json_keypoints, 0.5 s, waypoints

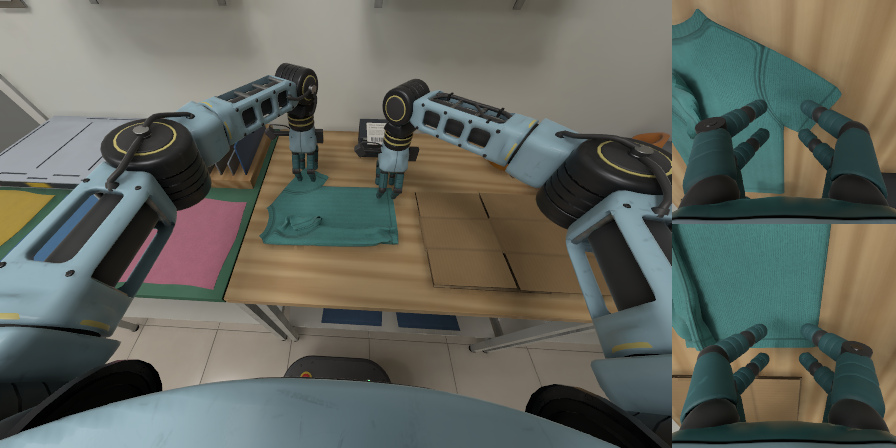R 564 -108 52, -3 0 -100, 100 0 -3, 34, tips 19 -25 131, 19 25 131, -19 25 131, -19 -25 131. L 613 108 56, -5 -1 -100, 100 -1 -5, 34, tips 19 25 131, 19 -25 131, -19 -25 131, -19 25 131. Base. Head 3 54. Camera 128 4 489, 58 3 -82, 5 -100 0
{"right": {"points": [566.8, -108.1, 171.7, 536.7, -108.3, 52.4, 590.6, -108.5, 51.0], "thumb": [18.8, -24.9, 130.7], "index": [18.6, 25.3, 131.1], "middle": [-18.6, 25.5, 130.8], "ring": [-18.6, -25.3, 130.7]}, "left": {"points": [618.9, 108.2, 176.1, 639.5, 107.4, 54.9, 585.9, 107.7, 57.6], "thumb": [18.6, 24.7, 131.0], "index": [18.6, -25.1, 130.8], "middle": [-18.6, -24.9, 131.0], "ring": [-18.6, 25.0, 130.8]}, "base": [0.0, 0.0, 0.000], "head": [0.049, 0.951]}

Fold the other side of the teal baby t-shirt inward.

{"right": {"points": [575.7, -109.1, 135.2, 548.6, -109.1, 15.2, 602.7, -109.3, 15.2], "thumb": [18.8, -25.7, 130.7], "index": [18.6, 25.3, 131.0], "middle": [-18.6, 25.6, 130.9], "ring": [-18.6, -25.1, 130.7]}, "left": {"points": [637.2, 106.8, 136.1, 663.7, 106.2, 16.1, 610.1, 106.6, 16.2], "thumb": [18.6, 24.2, 130.5], "index": [18.6, -24.5, 130.9], "middle": [-18.6, -24.4, 130.9], "ring": [-18.6, 24.9, 130.8]}}
